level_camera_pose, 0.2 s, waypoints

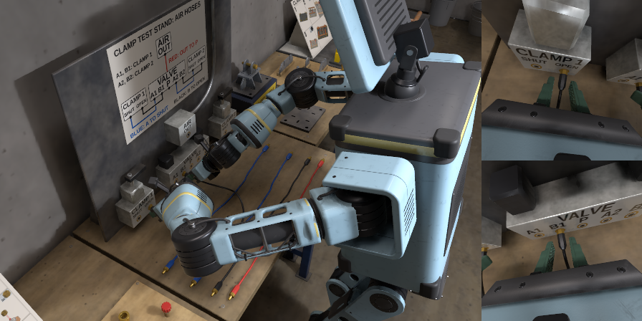R -157 1012 1055, -57 75 33, 51 1 86, 30. L -249 1012 900, -54 75 38, 56 -2 83, 30. Base. Camera 1082, 1 67 75, 100 -1 0
R461753514443575533551501586030 L438753475446575538556498583030 B500500500

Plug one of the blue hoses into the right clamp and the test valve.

hold
